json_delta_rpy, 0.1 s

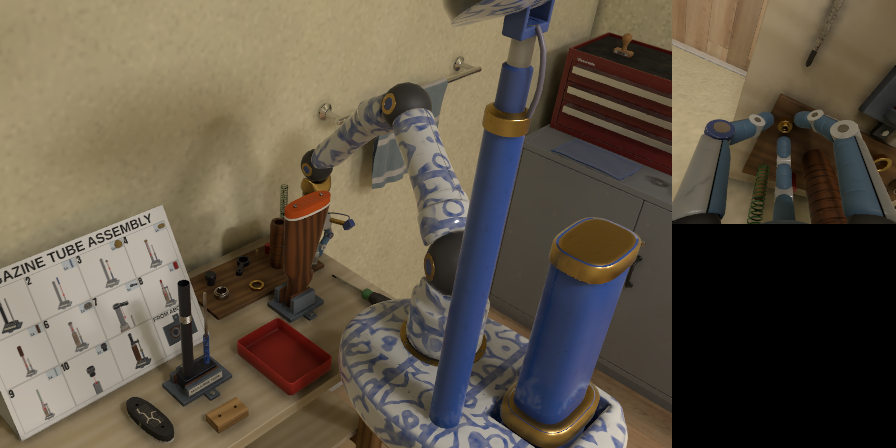R 555 -146 30, 0 1 -100, 10 100 1, 29, tips 0 -22 146, 19 11 147, -20 11 147. Base. Camera -488 926 1095, 56 -62 -54, -71 -70 7

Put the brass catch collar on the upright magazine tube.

{"arm": {"position": {"x": 0.0, "y": 0.0, "z": -1.2}}}
